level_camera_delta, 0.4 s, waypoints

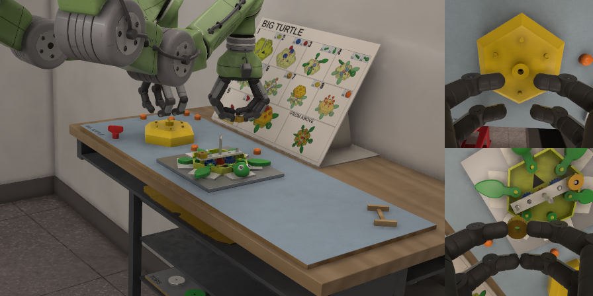R 51 416 1452, 0 100 -1, -99 0 -17, 15, tips 19 -17 131, 18 14 131, -18 8 128, -18 -8 128. L -116 453 1593, 1 100 -1, 60 -1 -80, 27, tips 19 21 131, 18 -21 131, -18 -20 130, -18 20 130. Base. Camera 522, 2 31 95, 100 -5 0

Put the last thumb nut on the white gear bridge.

R501551500501500500485t500505498i500492496m500500500r500500500 L501499499500500500499t500500500i500500500m500500500r500500500 B500501500
